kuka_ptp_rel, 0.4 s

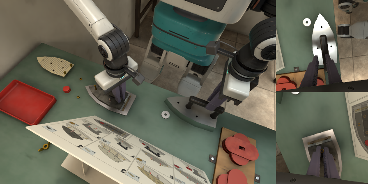R joints 103 23 -115 102 -81 69 2, 431 -81 36, 0 0 -100, 95 -30 0, 9. L joints 104 58 -97 133 -81 89 -8, 327 211 121, 0 0 -100, -99 -14 0, 21. Torso joints 317. Base. Camera 666 118 580, -46 -24 -86, -52 85 4

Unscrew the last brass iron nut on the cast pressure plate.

R: PTP_REL {A1 -1.28, A2 0.53, A3 1.69, A4 -0.03, A5 -0.97, A6 1.46, A7 -41.58}
R: GRIP(0.4)
L: PTP_REL {A1 0.08, A2 0.00, A3 0.07, A4 -0.05, A5 0.13, A6 0.08, A7 -0.04}
